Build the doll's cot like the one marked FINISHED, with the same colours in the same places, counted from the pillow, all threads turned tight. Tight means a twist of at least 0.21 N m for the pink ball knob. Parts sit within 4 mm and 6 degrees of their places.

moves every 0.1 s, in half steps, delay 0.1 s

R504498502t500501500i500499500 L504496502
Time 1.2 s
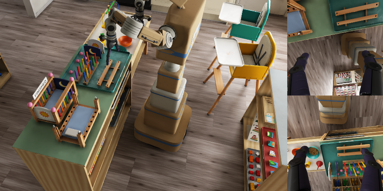C549 R503771635500600500462500408126t500426646i500574647e530693681 L461768560500600500538500592126t500575646i500426647e494683518

R504496502t500512500i500488500
R504494502
Rt500511499i500489499e504492495
Rt500507499i500490499
Rt500506500i500489500
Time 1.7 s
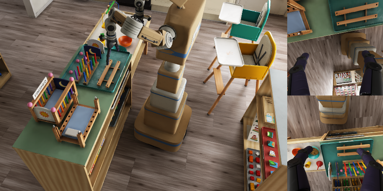C549 R503770635500600500462500408108t500438646i500562647e530692681 L461767560500600500538500592126t500575646i500426647e494683518

Rt500506500i500488500
Rt500506500i500488500
Rt500507500i500488500
Rt500507500i500488500
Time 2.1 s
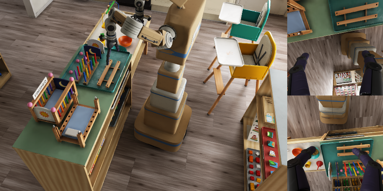C549 R503770635500600500462500408087t500445646i500549647e530692681 L461767560500600500538500592126t500575646i500426647e494683518

R508496502t500508500i500488500
Rt500508500i500488500
R505496503t500508500i500488500
Rt500508500i500488500
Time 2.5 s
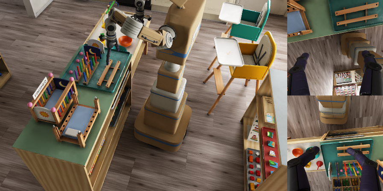C549 R504770635500600500462500408064t500454646i500535647e530692681 L461767560500600500538500592126t500575646i500426647e494683518

Rt500511500i500489500
Rt500512500i500495500
R504490502t500512500i500496500e494506499 L504490502e508476511
R505474503t500512500e489498499 L504474502e518444522
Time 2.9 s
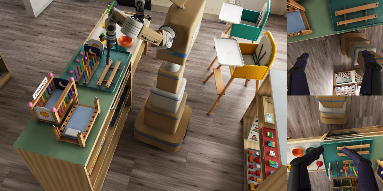C549 R503770635500600500462500408040t500466646i500523647e530692681 L461767560500600500538500592126t500575646i500426647e494683518

R505460503t500503499i500491498e492478498 L504458502e525422527
R504456502t500502500i500499500e497462496 L504452502e520422527
R504464500t500504499i500494498e498464495 L504462500e515436525
R504480500t500512497i500487495 L504480500e510460520
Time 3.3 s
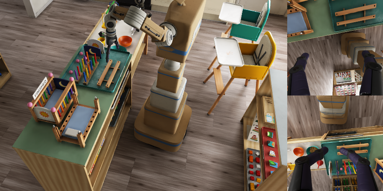C549 R504763635500600500462500408027t500475646i500518646e529688682 L461761560500600500538500592126t500575646i500426647e499669523

Rt500500501i500501500 Le507482514
Rt500499501i500506502
hold
hold
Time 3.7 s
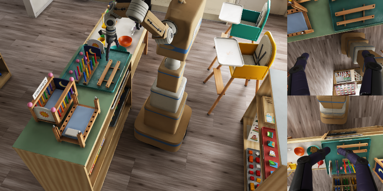C549 R504761635500600500462500408020t500479646i500515645e529685681 L461759560501600500538500592126t500575646i500426647e500664526

hold
B500505508
B500515523
B500527541
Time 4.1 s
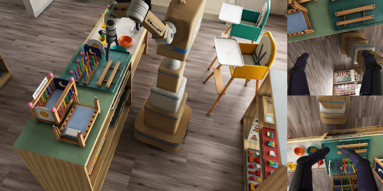C549 R503761635500600500462500407026t500478646i500520647e528685681 L461758559500600500538500593126t500575646i500426647e501664525

B499537556
B499542564
B499544566
R505496504 B499540561
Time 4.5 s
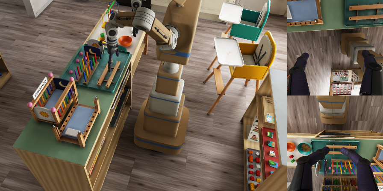C549 R497761611500600500476500403026t500478646i500520647e515685660 L465759531500600500524500597126t500575646i500426647e510664502

B499532549
B500521532
B501510515
B502509515
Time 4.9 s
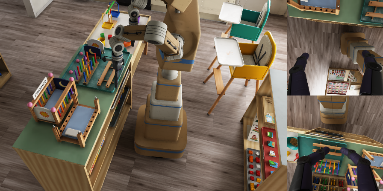C549 R493761587500600500490500401026t500478646i500521647e504685641 L474759503500600500510500600126t500575646i500426647e522664483

B505517528
B509528545
B511537558
B512542566
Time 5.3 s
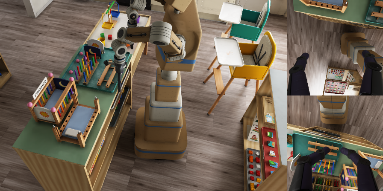C549 R491761578500600499498499400026t500478646i500521647e498685628 L479758493500600499502501600126t500575646i500426647e528664473

B512541566
B511536559
B508527544
B505516526
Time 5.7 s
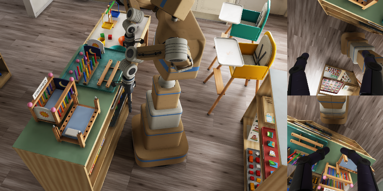C549 R489761546500600501516501401026t500478646i500521647e486685600 L492759459500600501484499599126t500575646i500426647e544664452

B503508514
B505509517
B510519533
B515529550
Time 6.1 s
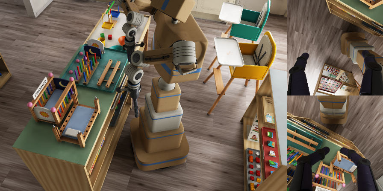C549 R489761539500600500522500402026t500478646i500521647e483685591 L498758453500600500478500598126t500575646i500426647e550664447

B519536562
B520537566
B519536564
B517531555
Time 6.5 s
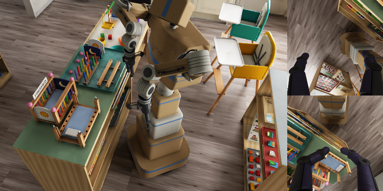C549 R490761511500600501537500407026t500478646i500521647e476685563 L512759428501600501462500593126t500575646i500426647e565664432

B513523540
B507513523
B505506514
B511507521
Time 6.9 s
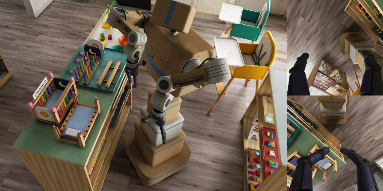C549 R494761493500600500548500412026t500478646i500521647e473685543 L526759413500600500452500587126t500575646i500426647e578664424

B521513537
B529520552
B535524563
B536525566
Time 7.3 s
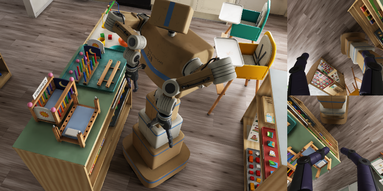C549 R494761482500600500556500417026t500478646i500521647e469685527 L533758405500600500443501582126t500575646i500426647e583664418

B534523563
B527518550
B519512534
B509506515
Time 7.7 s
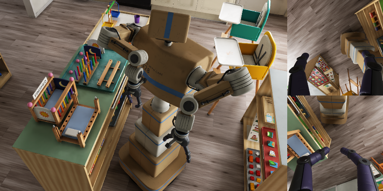C549 R497761455500600501570501428026t500478646i500521647e465685498 L550759387500600501430500571126t500575646i500426647e597664411

hold
hold
hold
hold
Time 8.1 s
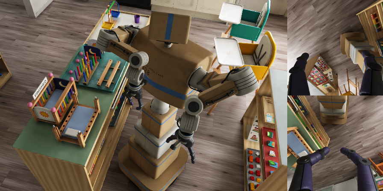C549 R498761453500600500572500430026t500478646i500521647e464685494 L552758386500600500428500570126t500575646i500426647e599664410

hold
hold
hold
hold
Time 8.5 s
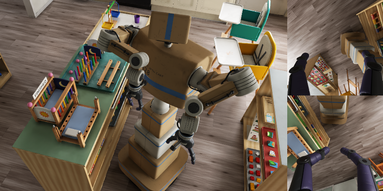C549 R498761452500600500572500430026t500478646i500521647e464685493 L552759385500600500428500569126t500575646i500426647e599664410

R482504516e482496509
R459512529497500501500e460490523
R435520544496500503500e440480542
R418524556496500505500e436474556
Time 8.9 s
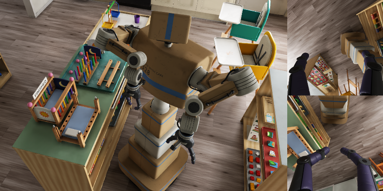C549 R494762455500600500572500430026t500478646i500521647e460684496 L552759385500600500428500570126t500575646i500426647e599664410

R407526564496498505500e435472567
R407528564e434486564
R407528564496500503500
R410528564496500505500
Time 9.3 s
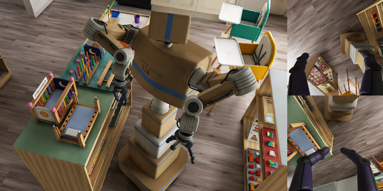C549 R476768466497600496572500431026t500478646i500521647e446679509 L552758386500600500428500570126t500575646i500426647e599664410

R409528565
R408530567497500505500
R409530570497500505500e445522578
R413530572497498505500e452522581
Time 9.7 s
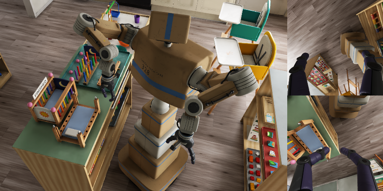C549 R457775479495600494572499431026t500478646i500521647e432683523 L552759385500600500428500570126t500575646i500426647e599664410

R416528571496498505500
R416530575495500506500
R419530577
R423530578497500505500 L501498503
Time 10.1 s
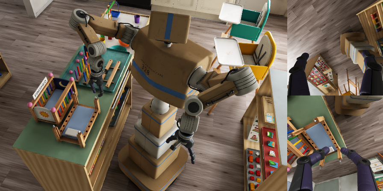C549 R439781493492599490573499432026t500478646i500521647e422689542 L552759386500600500428500570126t500575646i500426647e599664410

R425530579495500506500
R427530583495500506500
R430532586496500505500
R433532590497500505500
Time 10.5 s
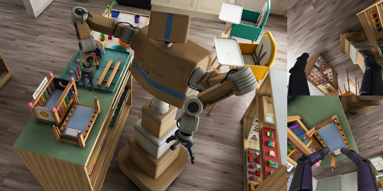C549 R423788509489599487573499432026t500478646i500521647e418700566 L552759386500600500428500570126t500575646i500426647e599664409

R437530590497500507500
R442530590497498507500
R446532594496498505500
R451532598496500505500
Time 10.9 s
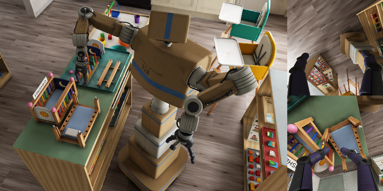C549 R409795527486598484573499432026t500478646i500521647e423712589 L552758386500600500428500570126t500575646i500426647e599664409

R456532601497500507500
R464532604497500507500e563542568
R467530606497500505500e565526560
R469528607497500505500e561520549
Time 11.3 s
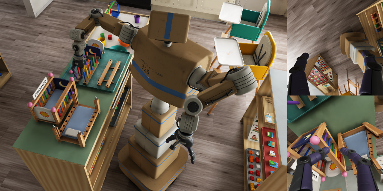C549 R399802547483597480574499432026t500478646i500521647e437724606 L552758386500600500428500570126t500575646i500426647e599664409

R472530602497498505500
R472534606497498505500
R472532602497500505500
R473534603496500505500e524508514
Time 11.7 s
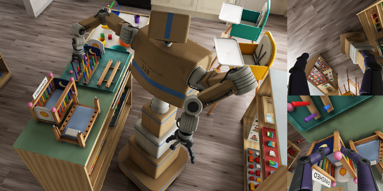C549 R393810569481596478574499433026t500478646i500521647e448728615 L552758386500600500428500570126t500575646i500426647e598664409

R474538601495500506500e516510508
R474540596e501508498
R480538575500500504500
R488532549500500504500
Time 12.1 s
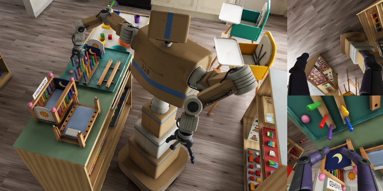C549 R387818590479594475574499433026t500478646i500521647e451729616 L552758386500600500428500570126t500575646i500426647e598664409

R495518524
R500504509
hold
hold
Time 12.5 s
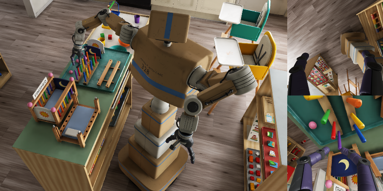C549 R384823597477594474574500433026t500478646i500521647e449730615 L552758386500600500428500570126t500575646i500426647e598664409

hold
hold
R504496497
R504494495
hold
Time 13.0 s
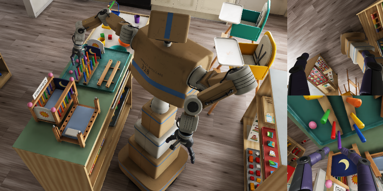C549 R384823597477594475574500433026t500478646i500521647e449730615 L552758386500600500428500570126t500575646i500426647e598664409

hold
R504498500
hold
R504496502
R507496512
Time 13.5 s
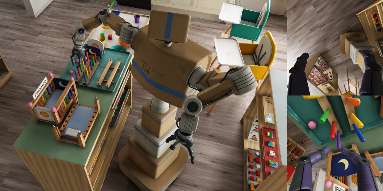C549 R385823596477594475574500433026t500478646i500521647e449730616 L552758386500600500428500570126t500575646i500426647e598664409

R513496524
R514496527
R512496521
R507496512
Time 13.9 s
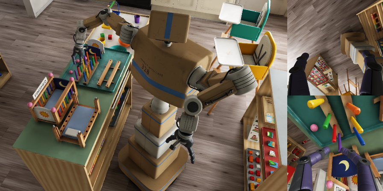C549 R386823600477594475574500433026t500478646i500521647e451730616 L552758386500600500428500570126t500575646i500426647e598664409

hold
hold
hold
R504522500t500501500i500498500
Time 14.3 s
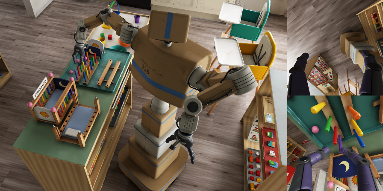C549 R387823602477594475574500433026t500478646i500521647e451730617 L552758386500600500428500570126t500575646i500426647e598664409

R504546500t500505499i500493498
R502548501t500501500i500498500e480526486
R502534501t500504499i500494498e496538489
R503518499t500503501i500497501e501536494
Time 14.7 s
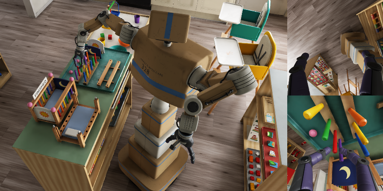C549 R387831602477594474574500433019t500481645i500517646e449732615 L552758386500600500428500570126t500575646i500426647e598664409

R505506498e499522497
Rt500503501i500498501e498508499
Rt500505500i500496500
Rt500506500i500495500
